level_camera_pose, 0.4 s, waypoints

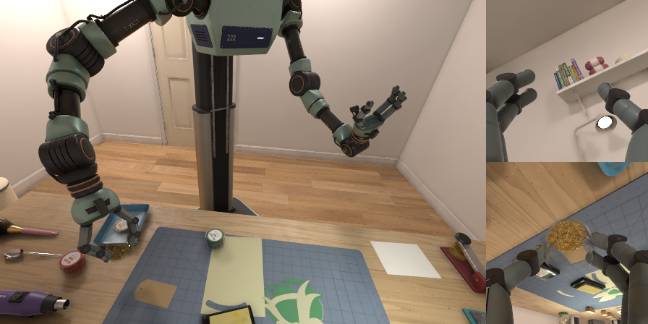R -273 451 347, 29 93 -21, 60 0 80, 40, tips 0 -28 144, 12 32 146, -12 28 146. L 376 146 590, -15 -83 -54, -91 33 -25, 68, tips 0 43 145, 12 -42 146, -12 -41 146. Camera 542, 2 51 86, 100 -4 0
R432613337529593479560500580040t500500500i500500500m500500500 L594536398485417446409533475068t500500500i500500500m500500500

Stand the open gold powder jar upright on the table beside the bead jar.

R418623335522594473572503569026t500529489i500473492m500477493 L594537398485417446409533474068
